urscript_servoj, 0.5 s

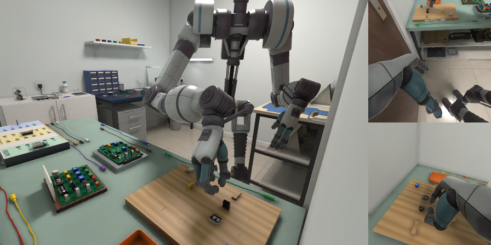R joints 33 26 -40 99 4 -77 85, 716 -123 62, 21 29 -94, 79 -61 -1, 3, tips 24 41 133, 27 76 135, 9 54 93. L joints -22 19 5 138 37 -91 10, 256 188 50, -40 -26 -88, -91 25 34, 119, tips 21 14 152, 30 -130 154, 6 -130 154. Torso joints 569. Base. Camera 1132 -182 376, -95 -8 -31, -9 100 2
servoj([0.5688, 0.4543, -0.6916, 1.7323, 0.0753, -1.3439, 1.4920]) # right
rq_move(248) # right
set_thumb([0.024, 0.041, 0.133]) # right
set_index([0.027, 0.076, 0.135]) # right
set_middle([0.009, 0.054, 0.093]) # right
servoj([-0.3766, 0.3263, 0.0793, 2.4170, 0.6532, -1.5925, 0.1700]) # left
rq_move(0) # left
set_thumb([0.021, 0.014, 0.152]) # left
set_index([0.030, -0.130, 0.154]) # left
set_middle([0.006, -0.130, 0.154]) # left
set_torso([0.569])
set_base([0.000, 0.000, 0.0000])

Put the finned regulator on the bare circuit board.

servoj([0.5696, 0.3950, -0.7005, 1.6833, -0.0147, -1.3837, 1.5640]) # right
set_middle([0.009, 0.055, 0.092]) # right
servoj([-0.3774, 0.3257, 0.0801, 2.4162, 0.6546, -1.5915, 0.1695]) # left
set_thumb([0.021, 0.013, 0.152]) # left
set_base([0.000, 0.000, -0.0002])
